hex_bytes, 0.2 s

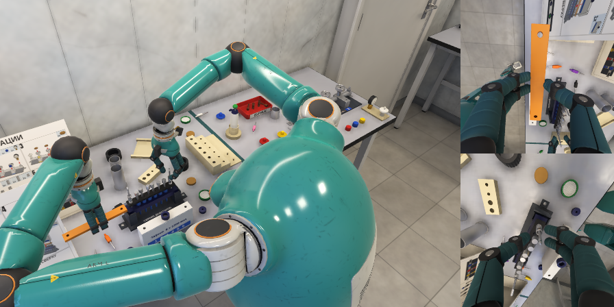R -165 778 757, 0 100 0, 90 1 -44, 22, tips 0 -20 146, 12 19 146, -12 19 146. L -313 724 520, 0 100 -1, -60 0 80, 16, tips 0 17 145, 12 -16 146, -12 -16 146. Base. Camera 924, 3 67 74, 100 -4 0

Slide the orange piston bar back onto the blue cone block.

882829681800800800D128008008008008008008008008005F28BD7E4800800800FCD800800800800800800800800800800800800
